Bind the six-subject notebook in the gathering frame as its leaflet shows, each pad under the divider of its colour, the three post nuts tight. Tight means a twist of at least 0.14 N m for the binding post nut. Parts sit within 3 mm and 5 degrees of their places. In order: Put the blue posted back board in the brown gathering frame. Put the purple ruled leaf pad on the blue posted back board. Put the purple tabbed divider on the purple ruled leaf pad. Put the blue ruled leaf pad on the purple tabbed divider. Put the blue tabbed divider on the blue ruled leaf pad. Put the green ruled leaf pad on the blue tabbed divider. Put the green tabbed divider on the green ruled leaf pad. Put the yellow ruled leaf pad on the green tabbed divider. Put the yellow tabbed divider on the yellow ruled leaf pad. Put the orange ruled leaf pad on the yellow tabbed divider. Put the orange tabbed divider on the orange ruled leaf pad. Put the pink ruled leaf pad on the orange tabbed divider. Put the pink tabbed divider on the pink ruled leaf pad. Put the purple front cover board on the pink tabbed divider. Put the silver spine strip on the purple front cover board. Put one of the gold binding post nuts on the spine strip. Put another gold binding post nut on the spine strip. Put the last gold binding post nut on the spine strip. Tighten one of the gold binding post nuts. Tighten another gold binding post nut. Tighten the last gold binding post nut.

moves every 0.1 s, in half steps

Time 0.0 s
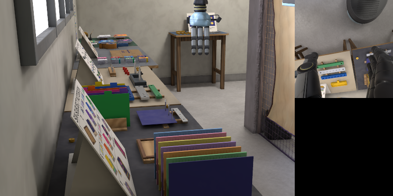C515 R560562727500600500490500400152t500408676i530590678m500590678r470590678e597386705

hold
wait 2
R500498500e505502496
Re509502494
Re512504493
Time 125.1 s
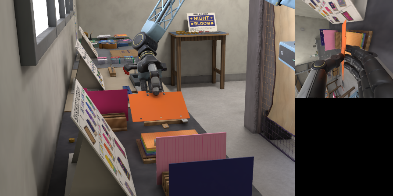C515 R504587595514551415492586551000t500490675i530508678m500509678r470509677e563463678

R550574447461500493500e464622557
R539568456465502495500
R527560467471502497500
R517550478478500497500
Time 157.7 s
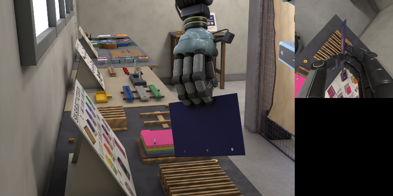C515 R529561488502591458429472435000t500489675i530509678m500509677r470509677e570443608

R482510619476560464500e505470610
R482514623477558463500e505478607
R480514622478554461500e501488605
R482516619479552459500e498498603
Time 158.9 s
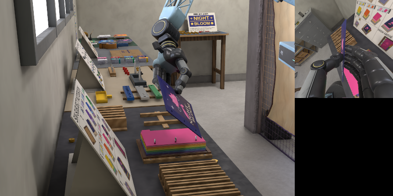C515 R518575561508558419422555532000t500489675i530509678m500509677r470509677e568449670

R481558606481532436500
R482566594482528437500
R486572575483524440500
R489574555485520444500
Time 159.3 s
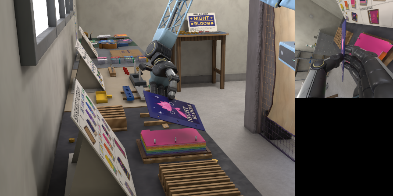C515 R514588580512542410462585535000t500489675i530509678m500509677r470509677e562466682

R494572534486514452500
R496566517490510462500
R498554503493508471500
R501540496495506482500
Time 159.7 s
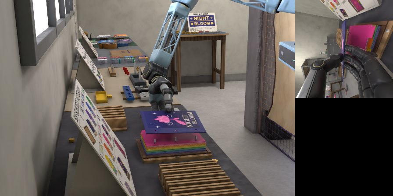C515 R513601585515531406491595530000t500489675i530509678m500509677r470509677e556483684

R503522495498502492500
R501508498
hold
hold
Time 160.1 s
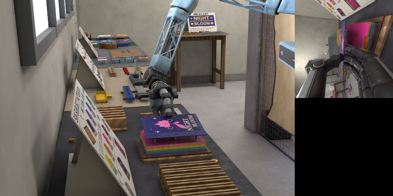C515 R513604584515530406495596529000t500489675i530509678m500509677r470509677e554486684

R498506499503502499500
R497510501504502498500
R498512499
R498512499
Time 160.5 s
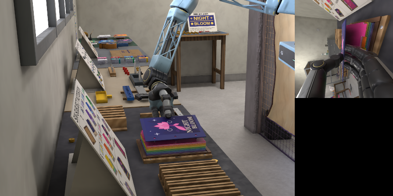C515 R513605584514531406496595531000t500489675i530509678m500509677r470509677e554486683

R501510498
R503508499
R503506499
R503508499
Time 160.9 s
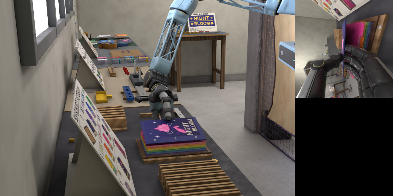C515 R513607584514531406496595531000t500489675i530509678m500509677r470509677e553488683

R501508498
R500508500
R498504499
hold
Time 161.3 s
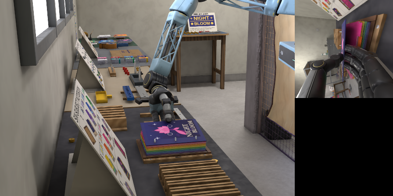C515 R513609584514531406496595531000t500489675i530509678m500509677r470509677e553489683

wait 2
R500500500t500509496i500495498m500495498r500495498
Rt500501500i500499500m500499500r500499500
Rt500499500i500501500m500501500r500501500
hold
Rt500499500i500501500m500501500r500501500
Ri500501500m500501500r500501500
Rt500499500i500502500m500502500r500502500
Rt500499499
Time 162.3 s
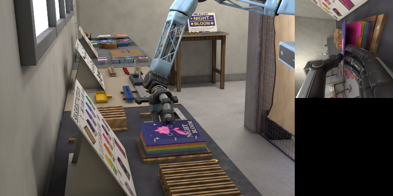C515 R513609584514531406496595531002t500486675i530512678m500512678r470512678e553489683

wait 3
Rt500501500
hold
R501502503
R499502504
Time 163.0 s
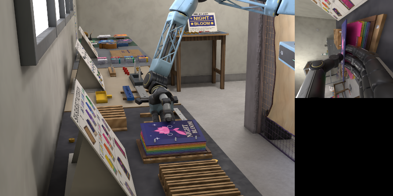C515 R513609584514531406496595531003t500487674i530512678m500513678r470513678e553489683

R499504509
R497504515r500499500
R497506522i500500499
R496504531
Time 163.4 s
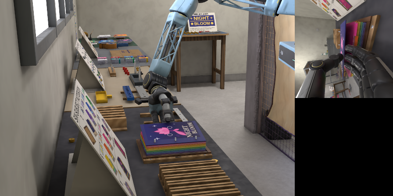C515 R513610587514531406496595531003t500487674i530512677m500513678r470513678e553490685

R494496537
R496484538507498507500t500499500
R502474533518494520500t500498501i500502501m500501500r500501500
R508468532529488532500
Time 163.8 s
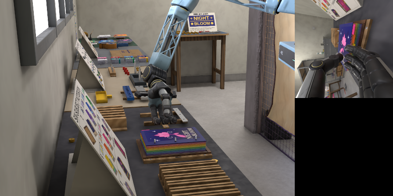C515 R512607595513540409487592538004t500486675i530513677m500513678r470513678e556484686

R511472537540484541500t500498501
R514476543544478542500t500498501m500501500r500501500
R516474544544476539500
R510474543541474532500
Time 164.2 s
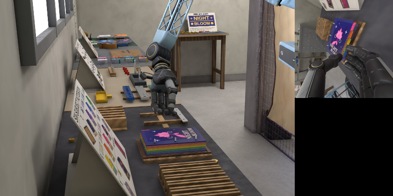C515 R515602604510567427457569558006t500484676i530514678m500514678r470514678e564461678

R505476542535476526500
R501484537528480519500
R499492533523484513500
R499498523516490508500
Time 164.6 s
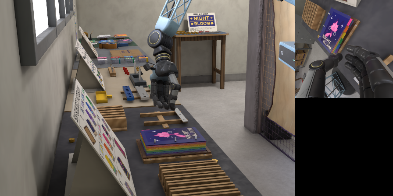C515 R515600611509580440442553562007t500484676i530514678m500514678r470514678e569448669

R498500511
R501502503503498499500
hold
hold
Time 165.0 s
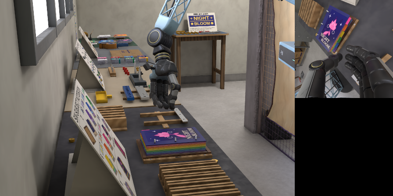C515 R515600612509582443440550562007t500484676i530514678m500514678r470514678e570446667

Rt500497501i500505502m500503501r500505502
Rt500481506i500523507m500520505r500523507
Rt500457508i500566503m500547507r500566503
Rt500438502i500590487m500562501r500590487
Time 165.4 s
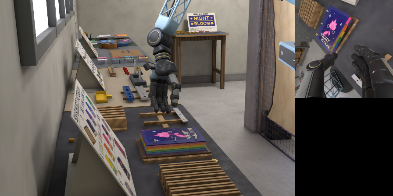C515 R515600612509582443440550562043t500468681i530540685m500534684r470540685e570446667

Rt500440495i500576479m500556495r500576479
Rt500460492i500543480
Ri500518489m500516495r500517489
Rt500490496i500514489r500514489
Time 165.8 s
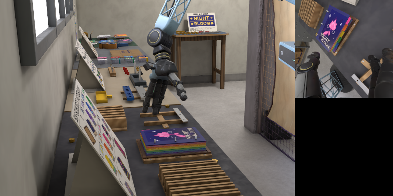C515 R515600613509582443440550562152t500411677i530617664m500590679r470616664e570446667

Rm500502499
R501500506501496503500t500500499m500497500r500507494
R506504516504490508500t500506500m500493500
R511510529510484514500t500509500m500491500
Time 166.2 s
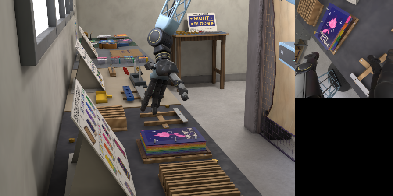C515 R516601615509583445435546560149t500412676i530624657m500585679r470625657e570446667

R516516537513478516500t500510499m500490499
R517520543517472518500t500510499m500490499
R516522544518470520500t500508500m500490500
R517522543521468519500t500507500m500490500
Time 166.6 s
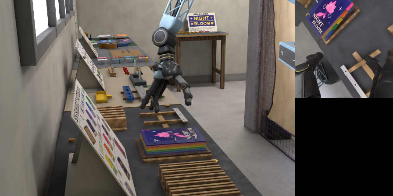C515 R519605624507590457419530550125t500423676i530625657m500572678r470625657e572444667

R519520544521466519500t500507500m500489500
R517518546522464517500t500507500m500489500
R518516548523462516500t500507500m500489500
R518514548523460516500t500508500m500489500
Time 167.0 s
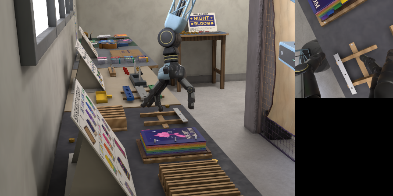C515 R523609634504596472406513530104t500431676i530625657m500559678r470625657e573441663

R519514547523460513500t500508500m500489500
R517510550524460511500t500509499m500488498
R518506548525460510500t500509500m500488493
R517502546525460510500t500509500m500488488
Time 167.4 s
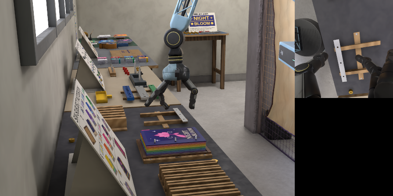C515 R526611644502599488400502503079t500440676i530625657m500543674r470625657e574438657

R516502544524462507500t500509500m500490485
R514504541519470503500t500509500m500491489
R510506531513482502500t500509497m500491494
R508508524t500510492m500491498
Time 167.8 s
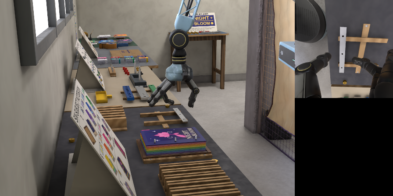C515 R529612652500600499401500484056t500451675i530625657m500531661r470625657e574436650

R505512513t500511487m500497499
R503512507t500511485m500496500
R501506503t500510489m500498500
Rt500509494
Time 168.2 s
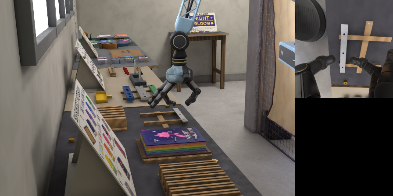C515 R529614653500600500401500485037t500465659i530625657m500526660r470625657e573438650

Rt500507498
Rt500499503m500498499
Rt500498503i500497503m500491497r500496503
R502502501t500503500i500500499m500500501r500499500
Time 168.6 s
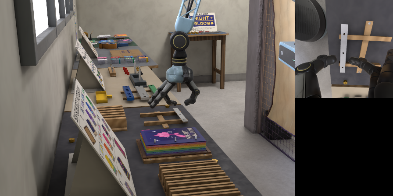C515 R529613653500600500401500485031t500467660i530624658m500522659r470623659e573438650

R499508504m500502501r500501499
R498516506
R499528504i500503497
R501534503i500503497
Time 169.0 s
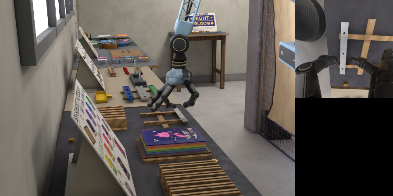C515 R529618654500600500401500485030t500471658i530620661m500525660r470625656e571440651

R502534501i500503497
R500530500
R500524500i500503497
R500520500i500503497
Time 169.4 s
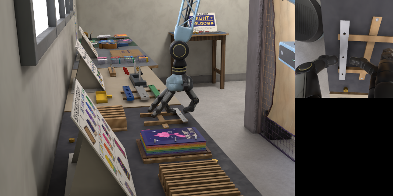C515 R529624654500600500401500485030t500472658i530618663m500525660r470625656e567445651

R500514500i500503497
R500508500i500504497
hold
hold
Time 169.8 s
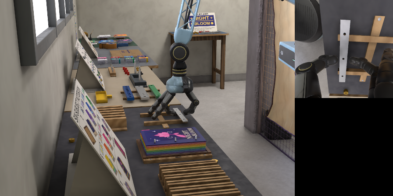C515 R529625654500600500401500485030t500472658i530619663m500525660r470625656e566446652

R500500500i500505496
Ri500505496
hold
hold
Rt500504500m500496500
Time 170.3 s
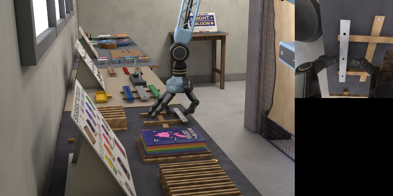C515 R529625654500600500401500485030t500472658i530623659m500525660r470625656e566447651

Rt500505500m500495500
Rt500505500m500495500
Rt500504500m500495500
Rt500503500m500495500
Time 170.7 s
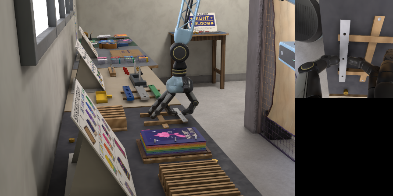C515 R529625654500600500401500485019t500477658i530623659m500519660r470625656e566447651

Rt500503500m500495500
Rt500504500m500495500
Rt500500499m500499499
Rt500501498i500501499m500496497r500497503
Rt500502498i500497502m500495497r500493506
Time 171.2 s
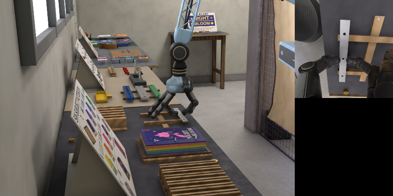C515 R529625654500600500401500485015t500478658i530622660m500516659r470624658e566446651

Rt500503499i500496504m500495498r500493506
Rt500503499i500496503r500492506
Ri500497502m500494498r500492506
Rt500504498i500495503m500493497r500492506
